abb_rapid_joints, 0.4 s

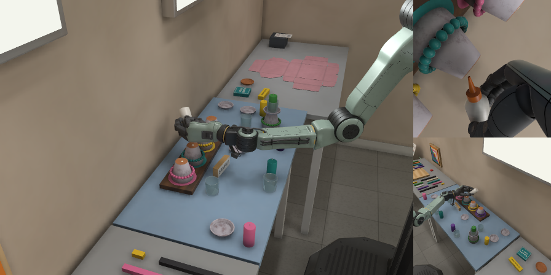R joints -32 21 69 -91 -34 0, 783 223 979, 77 -64 2, 64 77 0, 37, tips 20 28 148, 31 84 150, 8 84 150, -13 51 67. Torso joints 681. Base. Camera 151 1353 1699, 38 -77 -52, -90 -44 -1
MoveAbsJ [-31.6,21.4,68.7,-91.2,-34.3,0.0], vmax, fine, tool0;
g_MoveTo 36.9;
Set_thumb [19.7,27.9,148.5];
Set_index [30.8,83.9,150.2];
Set_middle [8.4,84.0,149.9];
Set_ring [-13.4,51.4,67.4];
Set_torso [681.0];
Set_base [0.0,0.0,0.0];

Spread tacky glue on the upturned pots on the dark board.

MoveAbsJ [-25.3,18.6,73.5,-88.5,-33.4,-3.1], vmax, fine, tool0;
g_MoveTo 21.9;
Set_thumb [20.5,34.9,146.9];
Set_index [29.9,79.8,149.0];
Set_middle [8.2,80.0,149.0];
Set_ring [-13.3,50.6,67.8];
Set_base [0.1,0.0,0.0];
